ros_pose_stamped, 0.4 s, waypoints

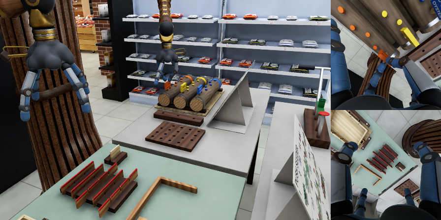R 474 -422 339, 0 0 -100, 0 100 0, 195, tips 0 -110 179, 109 0 179, 0 109 179, -109 0 179. L 404 379 174, 0 0 -100, 100 6 0, 6, tips 0 12 179, 146 0 158, 0 -14 179, -146 0 157. Base. Camera 1100 -882 621, -45 79 -41, 87 48 -2
right_pose: {position: {x: 0.4736, y: -0.4215, z: 0.3394}, orientation: {x: 0.000, y: -1.000, z: 0.000, w: 0.001}}
right_gripper: {position: 0.1954}
right_thumb: {thumb_x: 0.0000, thumb_y: -0.1096, thumb_z: 0.1789}
right_index: {index_x: 0.1094, index_y: 0.0000, index_z: 0.1790}
right_middle: {middle_x: 0.0000, middle_y: 0.1094, middle_z: 0.1790}
right_ring: {ring_x: -0.1094, ring_y: 0.0000, ring_z: 0.1790}
left_pose: {position: {x: 0.4045, y: 0.3795, z: 0.1739}, orientation: {x: -0.685, y: -0.729, z: -0.001, w: 0.000}}
left_gripper: {position: 0.0063}
left_thumb: {thumb_x: 0.0000, thumb_y: 0.0123, thumb_z: 0.1789}
left_index: {index_x: 0.1459, index_y: 0.0000, index_z: 0.1578}
left_middle: {middle_x: 0.0004, middle_y: -0.0136, middle_z: 0.1793}
left_ring: {ring_x: -0.1457, ring_y: -0.0001, ring_z: 0.1573}
base: {forward: 0.0000, left: 0.0000, turn_left: 0.000}

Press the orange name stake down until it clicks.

right_pose: {position: {x: 0.4737, y: -0.4219, z: 0.3393}, orientation: {x: 0.000, y: -1.000, z: 0.000, w: 0.000}}
left_pose: {position: {x: 0.4044, y: 0.3794, z: 0.1650}, orientation: {x: -0.685, y: -0.728, z: -0.001, w: 0.000}}
left_gripper: {position: 0.0001}
left_thumb: {thumb_x: 0.0000, thumb_y: 0.0064, thumb_z: 0.1769}
left_index: {index_x: 0.1454, index_y: 0.0000, index_z: 0.1582}
left_middle: {middle_x: 0.0004, middle_y: -0.0054, middle_z: 0.1766}
left_ring: {ring_x: -0.1450, ring_y: -0.0001, ring_z: 0.1581}
base: {forward: -0.0006, left: 0.0001, turn_left: 0.000}
